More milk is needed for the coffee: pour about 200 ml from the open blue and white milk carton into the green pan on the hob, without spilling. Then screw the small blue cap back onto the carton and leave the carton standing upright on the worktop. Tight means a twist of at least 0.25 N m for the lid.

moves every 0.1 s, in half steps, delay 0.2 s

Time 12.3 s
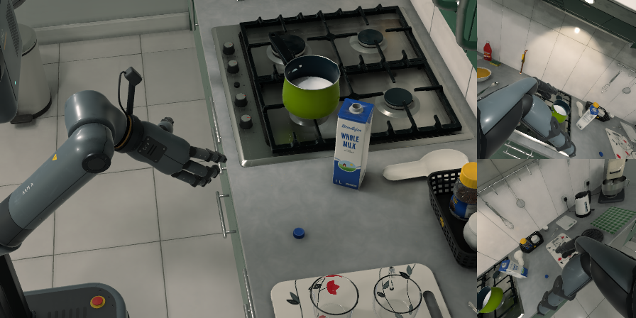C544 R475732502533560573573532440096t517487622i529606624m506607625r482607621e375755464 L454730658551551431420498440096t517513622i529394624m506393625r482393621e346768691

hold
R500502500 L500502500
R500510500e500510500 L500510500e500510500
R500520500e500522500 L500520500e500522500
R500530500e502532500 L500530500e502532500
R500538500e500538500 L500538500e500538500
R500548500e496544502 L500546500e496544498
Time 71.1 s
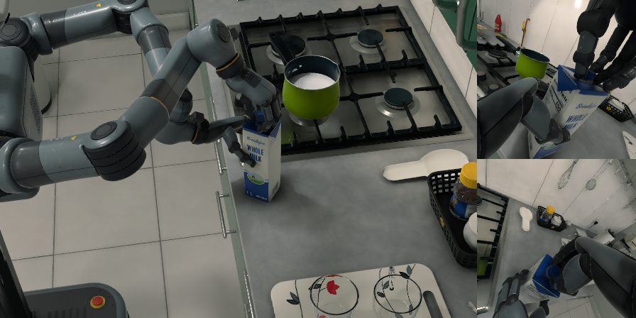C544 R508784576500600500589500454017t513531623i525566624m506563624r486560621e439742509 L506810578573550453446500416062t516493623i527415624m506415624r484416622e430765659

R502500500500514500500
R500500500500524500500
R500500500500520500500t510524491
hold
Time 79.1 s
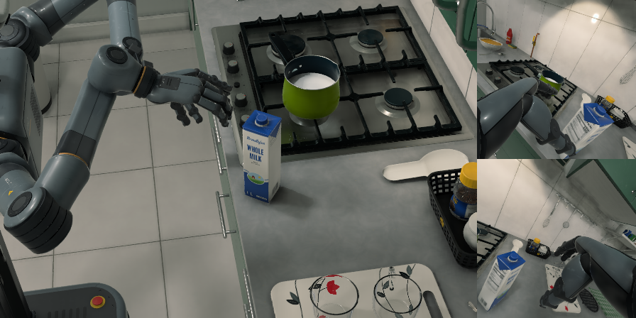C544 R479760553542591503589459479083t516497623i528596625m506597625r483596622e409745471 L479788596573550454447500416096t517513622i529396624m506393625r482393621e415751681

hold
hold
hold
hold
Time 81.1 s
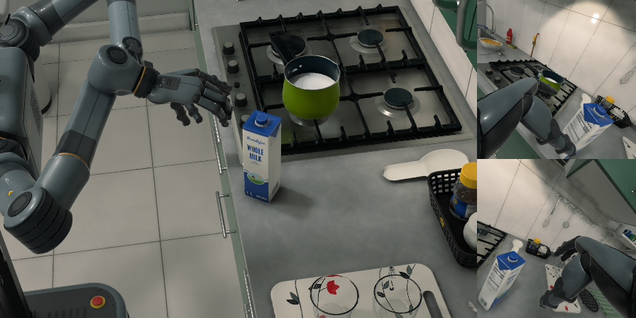C544 R479760553542591503589459479083t516497623i528596625m506597625r483596622e409745471 L479788596573550454447500416096t517513622i529396624m506393625r482393621e415751681

hold
hold
hold
hold
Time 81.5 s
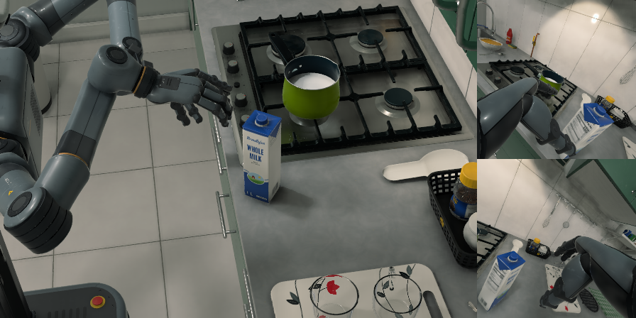C544 R479760553542591503589459479083t516497623i528596625m506597625r483596622e409745471 L479788596573550454447500416096t517513622i529396624m506393625r482393621e415751681

hold
hold
hold
hold
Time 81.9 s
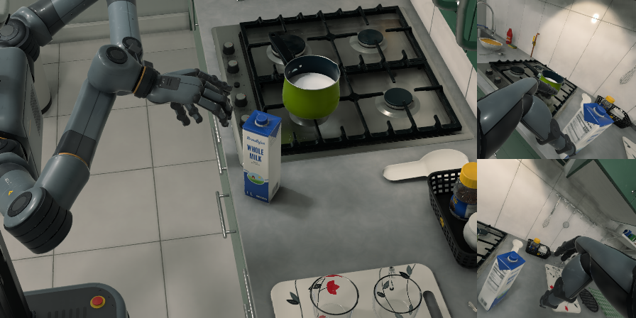C544 R479760553542591503589459479083t516497623i528596625m506597625r483596622e409745471 L479788596573550454447500416096t517513622i529396624m506393625r482393621e415751681

hold
hold
hold
hold
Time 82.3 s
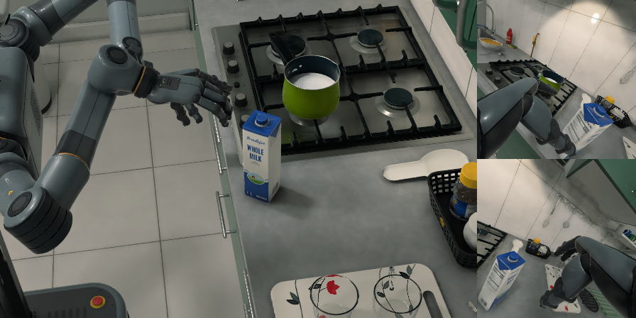C544 R479760553542591503589459479083t516497623i528596625m506597625r483596622e409745471 L479788596573550454447500416096t517513622i529396624m506393625r482393621e415751681

done
